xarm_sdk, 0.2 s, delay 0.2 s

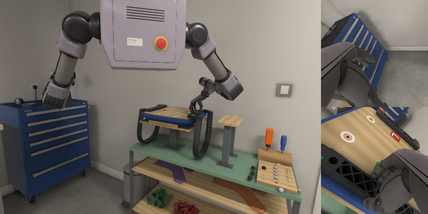R 471 -465 1009, -3 -4 -100, 70 72 -5, 34, tips 15 22 124, 23 70 125, 5 70 125, -13 70 121, -32 65 109. L 592 425 1066, 0 0 -100, -100 0 0, 96, tips 15 12 123, 26 -105 124, 5 -106 125, -16 -106 122, -40 -102 103. Base. Camera -690 96 1263, 96 -24 -17, -24 -97 2
right.set_servo_cartesian([471.2, -464.8, 1009.4, -177.3, 0.4, 135.8])
right.set_gripper_position(300)
right.move_thumb(14.5, 21.6, 124.4)
right.move_index(22.6, 70.4, 125.3)
right.move_middle(5.0, 70.4, 125.1)
right.move_ring(-12.8, 70.1, 121.0)
right.move_little(-31.8, 64.9, 109.2)
left.set_servo_cartesian([592.3, 425.0, 1066.0, -179.9, 0.0, -89.9])
left.set_gripper_position(850)
left.move_thumb(15.0, 12.0, 123.1)
left.move_index(25.9, -105.4, 124.4)
left.move_middle(5.0, -106.2, 125.3)
left.move_ring(-16.1, -106.4, 121.7)
left.move_little(-39.7, -102.0, 103.2)
base.move(0.0, 0.0, 0.0)

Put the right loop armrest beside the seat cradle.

right.set_servo_cartesian([470.6, -465.1, 1008.6, -176.9, 0.3, 135.7])
right.set_gripper_position(360)
right.move_thumb(14.5, 16.8, 124.3)
right.move_index(23.2, 75.7, 125.4)
right.move_middle(5.0, 75.6, 125.2)
right.move_ring(-13.4, 75.5, 121.2)
right.move_little(-33.5, 72.2, 109.2)
left.set_servo_cartesian([591.8, 424.8, 1066.1, -180.0, 0.0, -89.9])
base.move(-0.2, -0.2, 0.0)
